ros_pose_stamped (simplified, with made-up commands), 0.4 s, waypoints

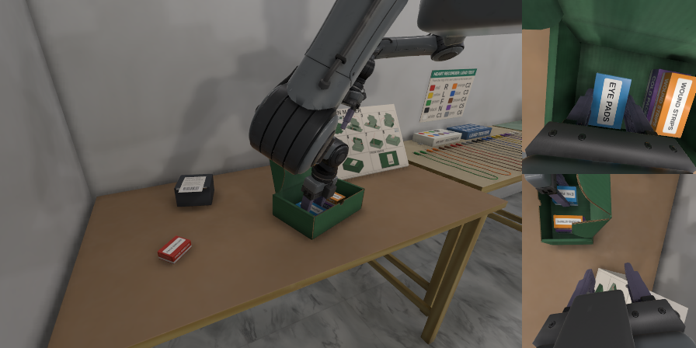R 374 -202 245, 18 37 -91, 98 0 19, 56. L 284 84 40, 23 -3 -97, -15 -99 0, 53. Base. Camera -57 675 461, 62 -67 -41, -73 -68 -1
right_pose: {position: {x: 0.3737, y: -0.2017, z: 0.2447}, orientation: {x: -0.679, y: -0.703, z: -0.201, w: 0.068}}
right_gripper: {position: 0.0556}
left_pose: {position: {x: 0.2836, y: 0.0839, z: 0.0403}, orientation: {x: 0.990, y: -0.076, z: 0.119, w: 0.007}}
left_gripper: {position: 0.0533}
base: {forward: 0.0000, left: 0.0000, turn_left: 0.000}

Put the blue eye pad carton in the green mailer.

right_pose: {position: {x: 0.3735, y: -0.2019, z: 0.2446}, orientation: {x: -0.679, y: -0.703, z: -0.201, w: 0.068}}
left_pose: {position: {x: 0.2838, y: 0.0838, z: 0.0229}, orientation: {x: 0.991, y: -0.076, z: 0.113, w: 0.007}}
left_gripper: {position: 0.0713}
base: {forward: 0.0000, left: -0.0001, turn_left: 0.000}
